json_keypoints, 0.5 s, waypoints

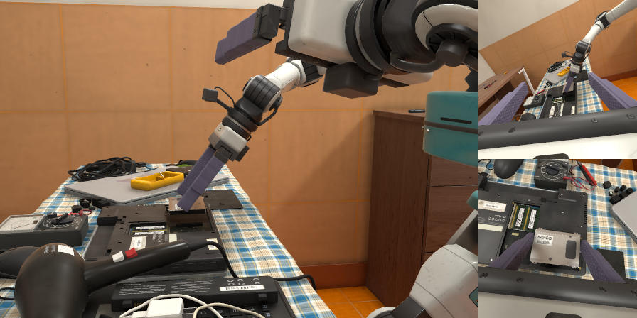R 576 -214 64, 61 0 -80, 0 -100 0, 99. L 478 174 310, 22 -97 -12, -95 -19 -22, 128. Camera 607 681 293, -15 -97 -17, -99 16 0
{"right": {"points": [503.7, -213.9, 159.9, 576.6, -154.6, 64.4, 576.2, -273.9, 64.5]}, "left": {"points": [451.3, 289.8, 324.7, 407.6, 159.4, 293.4, 548.9, 188.1, 326.7]}}

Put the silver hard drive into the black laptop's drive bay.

{"right": {"points": [503.0, -212.8, 150.6, 575.9, -156.4, 55.1, 575.5, -269.9, 55.2]}, "left": {"points": [451.2, 289.7, 324.8, 407.5, 159.4, 293.5, 548.8, 188.0, 326.8]}}
